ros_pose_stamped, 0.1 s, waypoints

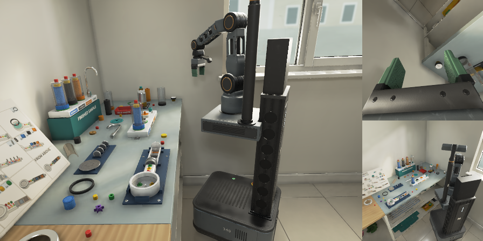R 353 -155 206, 0 0 -100, 15 99 0, 77. Base. Camera -282 1217 427, 47 -81 -35, -87 -48 -4
pose: {position: {x: 0.3527, y: -0.1552, z: 0.2055}, orientation: {x: -0.077, y: -0.997, z: 0.000, w: 0.000}}
gripper: {position: 0.0768}
base: {forward: 0.0000, left: 0.0000, turn_left: 0.000}

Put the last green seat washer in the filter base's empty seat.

pose: {position: {x: 0.3518, y: -0.1549, z: 0.2059}, orientation: {x: -0.077, y: -0.997, z: 0.000, w: -0.001}}
base: {forward: 0.0568, left: 0.0058, turn_left: 0.211}
